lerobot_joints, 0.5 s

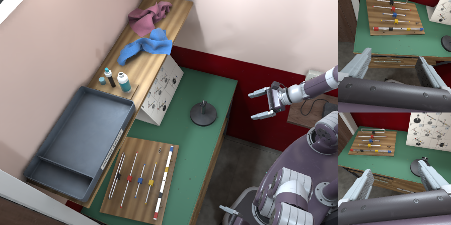R joints 14 -17 28 145 109 44 20, 354 -113 423, 64 51 -57, 67 -73 10, 94. L joints 109 -4 45 142 78 48 8, 178 338 321, 75 7 -66, 21 -97 14, 94. Torso joints 862. Base. Camera 106 533 1475, 41 -31 -86, -72 -69 -9
{"right_j1.pos": 14.3, "right_j2.pos": -16.6, "right_j3.pos": 28.2, "right_j4.pos": 145.5, "right_j5.pos": 109.4, "right_j6.pos": 44.0, "right_j7.pos": 19.9, "right_grip.pos": 100, "left_j1.pos": 109.2, "left_j2.pos": -4.4, "left_j3.pos": 45.1, "left_j4.pos": 141.5, "left_j5.pos": 77.9, "left_j6.pos": 47.8, "left_j7.pos": 7.8, "left_grip.pos": 100, "t1.pos": 862.4, "forward.pos": 0.0, "left.pos": 0.0, "turn_left.pos": 0.0}

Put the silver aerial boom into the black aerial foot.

{"right_j1.pos": 14.2, "right_j2.pos": -16.5, "right_j3.pos": 28.3, "right_j4.pos": 145.3, "right_j5.pos": 109.5, "right_j6.pos": 43.8, "right_j7.pos": 19.9, "right_grip.pos": 100, "left_j1.pos": 109.0, "left_j2.pos": -4.4, "left_j3.pos": 45.2, "left_j4.pos": 141.5, "left_j5.pos": 78.1, "left_j6.pos": 47.9, "left_j7.pos": 7.7, "left_grip.pos": 100, "t1.pos": 862.4, "forward.pos": -22.1, "left.pos": 105.4, "turn_left.pos": -18.3}
